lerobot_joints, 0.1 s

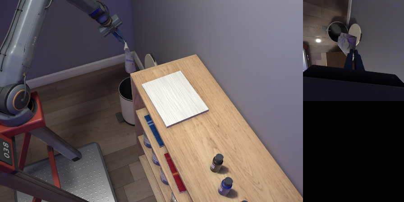R joints -45 49 91 -47 28 -5, 618 460 851, 47 0 -88, 88 1 47, 7. Torso joints 658. Camera 290 -783 1914, 23 57 -79, 93 -38 0
{"j1.pos": -45.5, "j2.pos": 48.5, "j3.pos": 91.1, "j4.pos": -46.6, "j5.pos": 27.6, "j6.pos": -5.5, "grip.pos": 5, "t1.pos": 657.6}

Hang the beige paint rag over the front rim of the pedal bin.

{"j1.pos": -46.6, "j2.pos": 54.4, "j3.pos": 87.3, "j4.pos": -50.1, "j5.pos": 26.4, "j6.pos": -0.7, "grip.pos": 4, "t1.pos": 657.6}
